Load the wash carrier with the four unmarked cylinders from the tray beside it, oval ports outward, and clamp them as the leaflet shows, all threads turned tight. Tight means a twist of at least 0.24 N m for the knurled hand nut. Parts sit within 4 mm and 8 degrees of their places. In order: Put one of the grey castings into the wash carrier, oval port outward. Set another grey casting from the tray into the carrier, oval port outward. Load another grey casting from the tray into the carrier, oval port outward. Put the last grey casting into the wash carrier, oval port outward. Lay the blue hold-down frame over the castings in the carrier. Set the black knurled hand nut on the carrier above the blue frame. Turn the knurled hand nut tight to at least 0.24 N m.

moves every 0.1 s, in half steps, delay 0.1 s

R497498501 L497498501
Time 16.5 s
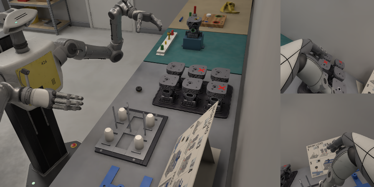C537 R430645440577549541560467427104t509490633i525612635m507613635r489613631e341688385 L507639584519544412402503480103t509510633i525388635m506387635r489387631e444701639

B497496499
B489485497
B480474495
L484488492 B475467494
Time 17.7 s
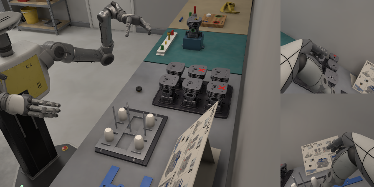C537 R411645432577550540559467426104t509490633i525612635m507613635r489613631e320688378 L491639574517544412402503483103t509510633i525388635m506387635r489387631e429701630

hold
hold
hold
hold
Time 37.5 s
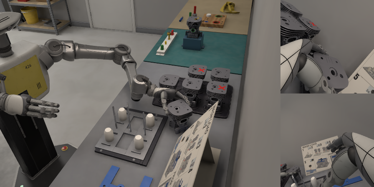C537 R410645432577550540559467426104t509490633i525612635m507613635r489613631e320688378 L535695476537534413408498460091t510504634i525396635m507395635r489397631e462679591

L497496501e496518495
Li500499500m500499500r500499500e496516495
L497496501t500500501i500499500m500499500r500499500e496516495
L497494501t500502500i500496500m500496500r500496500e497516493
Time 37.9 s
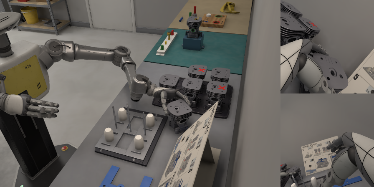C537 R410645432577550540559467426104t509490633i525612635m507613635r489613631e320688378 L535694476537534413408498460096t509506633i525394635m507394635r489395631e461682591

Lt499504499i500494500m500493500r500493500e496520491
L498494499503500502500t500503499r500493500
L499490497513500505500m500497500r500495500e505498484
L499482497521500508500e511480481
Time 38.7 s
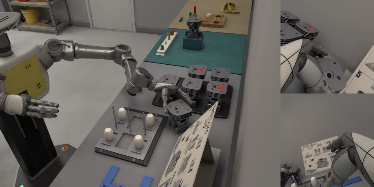C537 R410645432577549540559467426104t509490633i525612635m507613635r489613631e320688378 L535691475533553422408498460103t509511633i525388635m507387635r489387631e464677586

L503478495536500514500
L501478494534500513500
L500480493534500513500
L500480493535500516500e510448441
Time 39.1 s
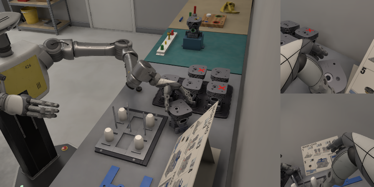C537 R410645432577549539559467426104t509490633i525612635m507613635r489613631e320688378 L536688475526576440409499460103t509510633i525388635m507387635r489387631e468665578

L501480494535500516500e507450439
Re500504500 L501480494534500513500e504456435
L501482494534500513500
L501482494531500511500
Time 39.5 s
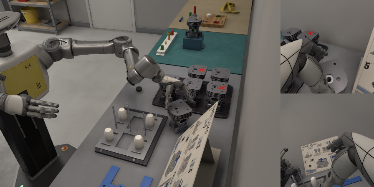C537 R410645432577549540559467426104t509490633i525612635m507613635r489613631e320688378 L536685474516591461409499460103t509510633i525388635m507387635r489387631e469655567

L500484496524500510500
L499488497519500507500
hold
hold
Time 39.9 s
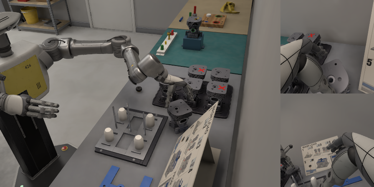C537 R410645432577549540559467426104t509490633i525612635m507613635r489613631e320688378 L536683473509597476409499460103t509510633i525388635m507387635r489387631e469649555

hold
hold
hold
L499500502
L500502504
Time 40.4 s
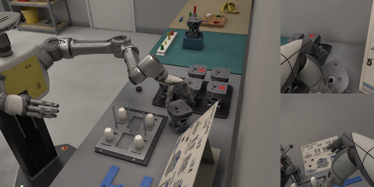C537 R410645432577549540559467426104t509490633i525612635m507613635r489613631e320688378 L536683473510597477409500460103t509510633i525388635m507387635r489387631e468648555

hold
hold
L497498501
hold
L497504501
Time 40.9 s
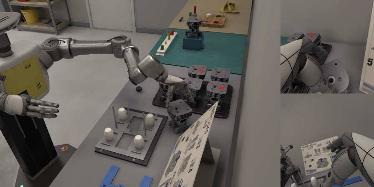C537 R410645432577549540559467426104t509490633i525612635m507613635r489613631e320688378 L536683473510597477409500460103t509510633i525388635m507387635r489387631e469649555

L497520501
L498534499
L502536501
L502528504t501495500i500502500m500503500r500503500
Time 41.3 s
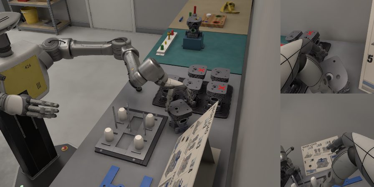C537 R410645432577549540559467426104t509490633i525612635m507613635r489613631e320688378 L536689473509597477409499460103t509510633i525388635m507387635r489387631e469651555

L500514504t501492500i500506500m500506500r500506500
L499502502t501494501i500508500m500509500r500509500
L499500502502500501500t500500501i500509500m500511500r500510500
Li499500500m500511500r500511500
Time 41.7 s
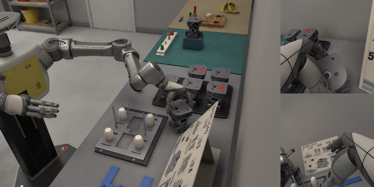C537 R410645432577549540559467426104t509490633i525612635m507613635r489613631e320688378 L537692473509597477409499460095t509506633i525395635m507395635r489394631e469653555

Lt501484502i499504501m500500501r500501500
Lt502466501i499512501m500501500r500502500
Lt503453498i499521501m500506500r500504500
Lt502458498i499522501m500511499r500507501
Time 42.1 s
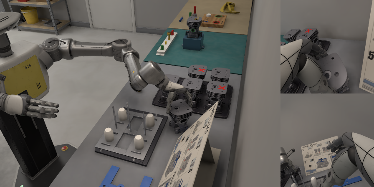C537 R410645432577549540559467426104t509490633i525612635m507613635r489613631e320688378 L536692473509597478409499460092t510504634i525396635m507395636r489396631e469653555

Lt502461498i499524501
Lt502461498r500508501
L499494502t502461498
L499488502t502461498i499523501r500507501
L499480502t502461498
L496472502t502461498
L495466504t502461498e499482497
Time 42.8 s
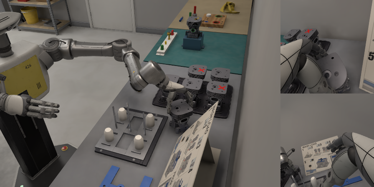C537 R410645432577550540559467426104t509490633i525612635m507613635r489613631e320688378 L537691473509597478409499460091t510503634i525396635m507395635r489395631e469653555

L496468502t501461498e499482495
L499478502t501461498
L497490501t501461498
Lt501461498
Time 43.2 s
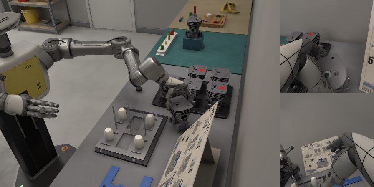C537 R410645432577549540559467426104t509490633i525612635m507613635r489613631e320688378 L537686473509597478409499460091t510503633i525396635m507395635r489395631e469650555

Lt501461498
Lt501461498
Lt501461498m499511500
L496492502t501461498
Lt501461498
Lt501461498
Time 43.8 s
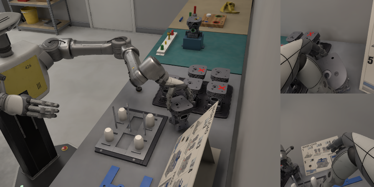C537 R410645432577549540559467426104t509490633i525612635m507613635r489613631e320688378 L537686473509597478409499460091t510503633i525396635m507395635r489395631e469650555

Lt501461498
Lt501461498
L496492502t501461498m500511500
L496474502500498500500t501461498
L496450502500494500500t501461498
L494422499500488500500t500461498
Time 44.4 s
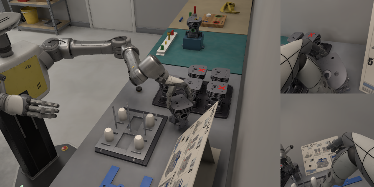C537 R410645432577550540559467426104t509490633i525612635m507613635r489613631e320688378 L537683473509597478409499458091t510503633i525396635m507395635r489395631e468649554

L489400491501482498500t500461498
L475396476501480498500t500461498e483444436
L461404460500478500500t500461498e477444418
L449416449502476501500t500461498e468452406
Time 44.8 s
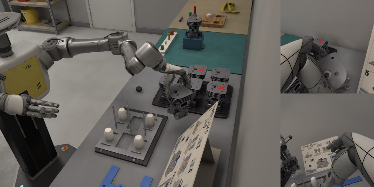C537 R410645432577550540559467426104t509490633i525612635m507613635r489613631e320688378 L534664470512597479415499447091t510503634i525396635m507395635r489395631e466640547

L438426440502474501500t500461498e459458401
L429438439501474498500t500461498e456464402
L421446441501474498500t500461498e450462412
L413460447502474501500t500461498i499524501e448454424
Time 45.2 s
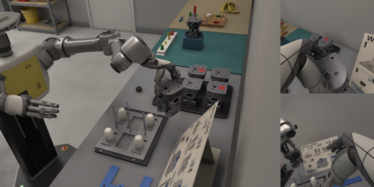C537 R410645432577549540559467426104t509490633i525612635m507613635r489613631e320688378 L521650457516597482427499432091t510503634i525396635m507395635r489395631e459630528

L405470452502474501500t500461498e447448438
L399482458502474501500t500461498e443436447
L398496464502474501500t500461498e442434453
L410524474502474501500t500461498e452458460
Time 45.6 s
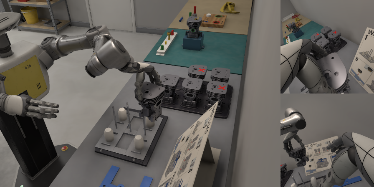C537 R410645432577549540559467426104t509490633i525612635m507613635r489613631e320688378 L504646447519597486440500420091t510503633i525396635m507395635r489395631e449619516

L431556482502474501500t500461498e464486460
L461582491501476503500t500461498e473502463
L487592499501482503500t500461498e479508469
L497576505501488503500t500461498r501507501e483510474
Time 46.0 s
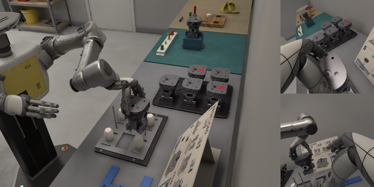C537 R410645432577549540559467426104t509490633i525612635m507613635r489613631e321688378 L489660442521597490458500409091t510503633i525396635m507395635r489395631e442613510

L497550505502490501500t500461498e482510475
L495520504500494500500t499461498e490508482
L495504504t499461498r500506501e495506490
Lt499461498
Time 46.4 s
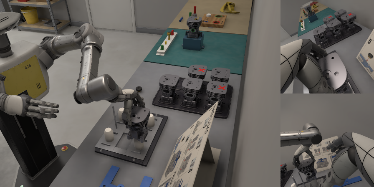C537 R410645432577549540559467426104t509490633i525612635m507613635r489613631e320687378 L489671442521597492463500407091t510503633i525396635m507395635r490395631e439613506

Lt499461498
Lt499462498
Lt499462498
Lt499462498
L499498506498500499500t499462498r500505500
L500506507497500498500t499462498e495496497
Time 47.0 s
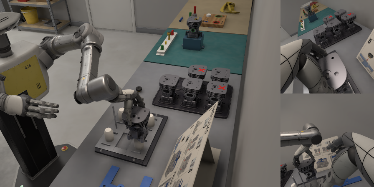C537 R410645432577549540559467426104t509490633i525612635m507613635r489613631e320688378 L489671442521597492463500407091t510503633i525396635m507395635r489395632e439613506

L500520507t499462498e494500494
L499532506t499462498r500507501e498512492
L497540505t499462498e505522491
L498540503t499462498e507526492
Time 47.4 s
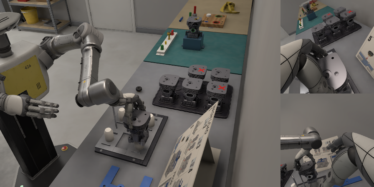C537 R410645432577549540559467426104t509490633i525612635m507613635r489613631e321688378 L489677443522597491463499407091t510503633i525396635m507395635r489395631e439612506

L498534503t499462498r500506501e505524491
L497526505t499462498e502520492
L497520505t499462498
L498518503t499462498
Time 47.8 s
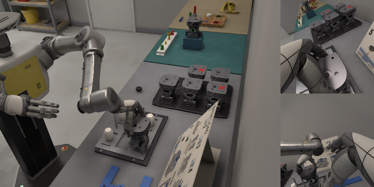C537 R410645432577549540559467426104t509490633i525612635m507613635r489613631e320688378 L489684443522597491463500407091t510503633i525396635m507395635r489395632e440616506

L501516503t499462498
L500510504t499462498
L498502503t499462498i498524501
Lt499462498
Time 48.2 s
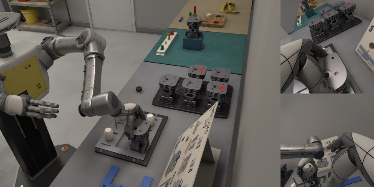C537 R410645432577549540559467426104t509490633i525612635m507613635r489613631e321688378 L489689443522597491463500407091t510503633i525396635m507395635r489395632e441618505

Lt499462498
Lt499462498
L498502503t499477501i499515502m500507500r500503500
L498500503t500496500i500502500m500501500r500501500
Lt500501500i500499500m500499500r500499500
L500496504
Lt500501500i499500500m500499500r500499500
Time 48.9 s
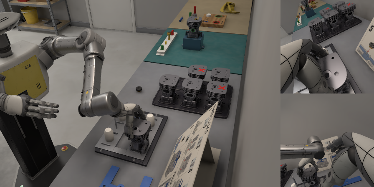C537 R410645432577549540559467426104t509490633i525612635m507613635r489613631e320688378 L489689443522597491463500407093t510504633i525394635m507394635r489394631e441619505

L498494503i500499500r500499500
L497486501t500502500i500496500m500495500r500496500
L497464501t499504500i500498501m500493500r500494500
L501444505500504500500t500501500i500499500m500498500r500498500
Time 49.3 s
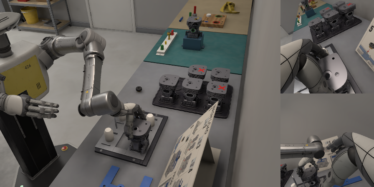C537 R410645432577549540559467426104t509490633i525612635m507613635r489613631e321688378 L489688443522597491463500407097t509506633i525392635m507392635r489392631e441618505

L514436520500516500500t500502500i500498500m499498500r499497500
L528444538498526499500t500501500i500496499e519456554
L544462555497532501500e528456573
L552480564499536502500
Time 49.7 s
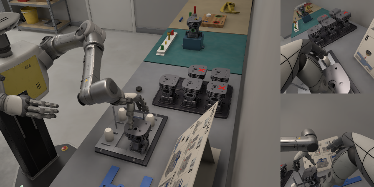C537 R410645432577549540559467426104t509490633i525612635m507613635r489613631e321688378 L492676446521597488453500412103t509510633i525388635m506388635r489388632e442610512

L558488567500538500500
L558492570500536500500
L560494571500536500500
L559496573498536499500e530498593
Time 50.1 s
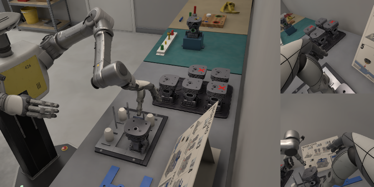C537 R410645432577549540559467426104t509490633i525612635m507613635r489613631e320688378 L503673457517597484433499425103t509510633i525390635m506388635r488387632e450604532

L561496574498536499500e524502592
L561494574498536499500e523508591
L562496572500536500500e519514589
L560496571500536500500e515518584
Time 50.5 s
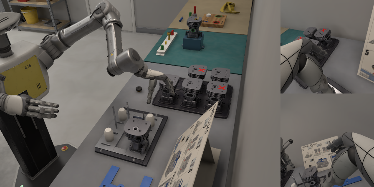C537 R410645432577549540559467426104t509490633i525612635m507613635r489613631e320688378 L517673474512597479414499449103t509510633i525390636m506388635r488387632e456604554

L560498571498536499500e511520579
L563498570498536499500
L563498570498536499500
L561498569498536499500
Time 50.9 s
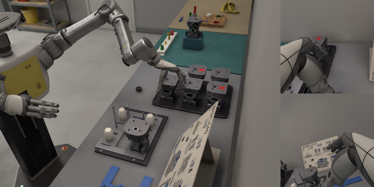C537 R410645432577549540559467426104t509490633i525612635m507613635r489613631e320688378 L529672487506597477404499471103t509510633i525390636m506388635r488387632e458607572

L559498568498536499500
L559500568498536499500e503524537
L559502568498534499500e503522525
L557502565498534499500
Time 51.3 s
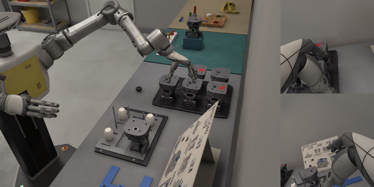C537 R410645432577549540559467426104t509490633i525612635m507613635r489613631e320688378 L543673503499597477400499502103t509510633i525390636m506388635r488387632e459613584

L555506561498536499500
L549512555500532500500
L535518539500526500500
L519518523500518500500
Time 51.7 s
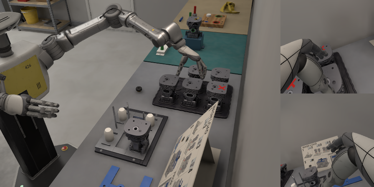C537 R410645432577550540559467426104t509490633i525612635m507613635r489613631e320688378 L555675516492597477404499528103t509510633i525390636m506388635r488387632e461620586

L505508510499508497500
L498498503499502497500
hold
hold
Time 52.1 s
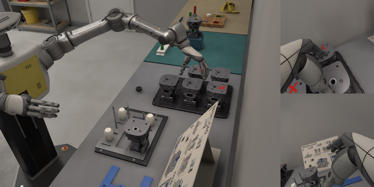C537 R410645432577550540559467426104t509490633i525612635m507613635r489613631e320688378 L558678520491597477407499536103t509510633i525390636m506388635r488387632e462623586

hold
hold
L497498498
L497498498
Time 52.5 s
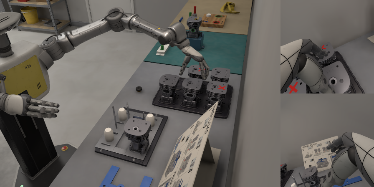C537 R410645432577550540559467426104t509490633i525612635m507613635r489613631e320688378 L558678520491597477407500536103t509510633i525390635m506388635r488387632e462623586

hold
hold
L497514498
L497532498502500501500
L496542500
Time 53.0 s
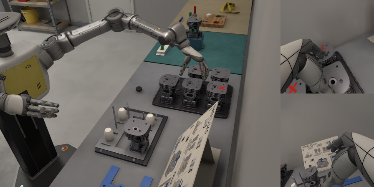C537 R410645432577549540559467426104t509490633i525612635m507613635r489613631e320688378 L558679519491597477407500536103t509510633i525390635m506388635r488387632e463624586

L497542501e505514491
L498536499
L499526497t500498501i500499500m500502500r500501500
L498516499t501494501i500503500m500505500r500505500
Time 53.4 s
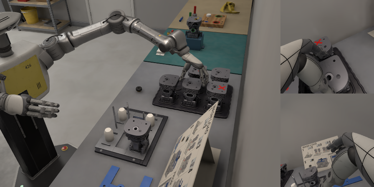C537 R410645432577550540559467426104t509490633i525612635m507613635r489613631e320688378 L558688519490597478407499536103t509510633i525390636m506388635r488387632e463627585

L497506501t501491501i500507500m500508500r500508500
L497502501t500500501i500509500m500510500r500510500
Li500510500m500511500r500511500
Lt500495502i500502501m500501500r500504500
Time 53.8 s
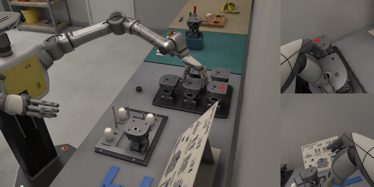C537 R410645432577549540559467426104t509490633i525612635m507613635r489613631e320688378 L558690519490597478407499536098t509509632i525395636m506394635r488394632e464628585

Lt500477504i500507501m500501500r500501500
Lt501461504i499513502m500504500r500502500
Lt501459503i499517501m500508500r500504500
Lt501461502i499521501m500512500r500506501
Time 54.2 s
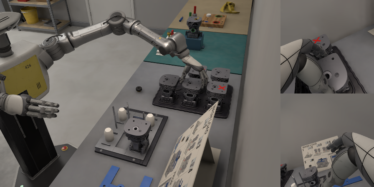C537 R410645432577549540559467426104t509490633i525612635m507613635r489613631e320688378 L558690519490597478407499536093t509506634i525397636m506396635r488397631e464628585

Lt501463501i499522500
L497496501t500463501
L497492501t500462501
L497484501t500463502
L497474501t500463502
